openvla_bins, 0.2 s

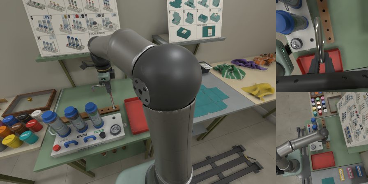R -156 -13 568, 1 75 67, -13 -66 74, 11. Base. Camera 602, 0 -73 -69

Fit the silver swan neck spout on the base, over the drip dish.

129 132 123 128 90 94 0 128 128 128
